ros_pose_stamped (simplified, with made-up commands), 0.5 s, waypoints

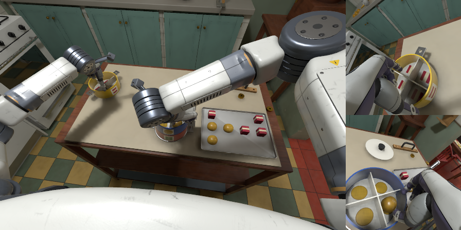R 415 24 151, 10 3 -99, 70 -71 5, 22, tips 15 21 124, 15 73 126, 7 44 74, -10 40 66, -22 40 59. L 618 417 92, 1 0 -100, -87 -49 0, 60, tips 15 4 125, 15 -98 126, 6 -43 74, -10 -40 66, -21 -39 59. Base. Head 7 56. Camera 121 9 605, 56 7 -83, 13 -99 0
right_pose: {position: {x: 0.4147, y: 0.0238, z: 0.1511}, orientation: {x: 0.924, y: 0.379, z: 0.053, w: 0.006}}
right_gripper: {position: 0.0225}
right_thumb: {thumb_x: 0.0147, thumb_y: 0.0209, thumb_z: 0.1243}
right_index: {index_x: 0.0148, index_y: 0.0728, index_z: 0.1256}
right_middle: {middle_x: 0.0067, middle_y: 0.0439, middle_z: 0.0737}
right_ring: {ring_x: -0.0100, ring_y: 0.0404, ring_z: 0.0660}
right_little: {little_x: -0.0218, little_y: 0.0396, little_z: 0.0591}
left_pose: {position: {x: 0.6181, y: 0.4174, z: 0.0924}, orientation: {x: 0.863, y: -0.506, z: 0.003, w: 0.001}}
left_gripper: {position: 0.0599}
left_thumb: {thumb_x: 0.0149, thumb_y: 0.0040, thumb_z: 0.1246}
left_index: {index_x: 0.0149, index_y: -0.0981, index_z: 0.1256}
left_middle: {middle_x: 0.0060, middle_y: -0.0435, middle_z: 0.0742}
left_ring: {ring_x: -0.0101, ring_y: -0.0405, ring_z: 0.0659}
left_little: {little_x: -0.0213, little_y: -0.0393, little_z: 0.0595}
base: {forward: 0.0000, left: 0.0000, turn_left: 0.000}
head: {pan: 0.126, tilt: 0.977}

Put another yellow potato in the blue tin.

right_pose: {position: {x: 0.3908, y: -0.0419, z: 0.1520}, orientation: {x: 0.927, y: 0.371, z: 0.049, w: -0.006}}
right_gripper: {position: 0.0263}
right_thumb: {thumb_x: 0.0147, thumb_y: 0.0189, thumb_z: 0.1243}
right_index: {index_x: 0.0148, index_y: 0.0758, index_z: 0.1257}
right_middle: {middle_x: 0.0066, middle_y: 0.0440, middle_z: 0.0739}
right_ring: {ring_x: -0.0100, ring_y: 0.0404, ring_z: 0.0662}
right_little: {little_x: -0.0207, little_y: 0.0395, little_z: 0.0595}
left_pose: {position: {x: 0.6179, y: 0.4173, z: 0.0925}, orientation: {x: 0.863, y: -0.506, z: 0.003, w: 0.000}}
left_gripper: {position: 0.0598}
left_thumb: {thumb_x: 0.0154, thumb_y: 0.0035, thumb_z: 0.1246}
left_middle: {middle_x: 0.0061, middle_y: -0.0437, middle_z: 0.0736}
left_ring: {ring_x: -0.0102, ring_y: -0.0405, ring_z: 0.0660}
left_little: {little_x: -0.0210, little_y: -0.0394, little_z: 0.0595}
head: {pan: 0.129, tilt: 0.976}
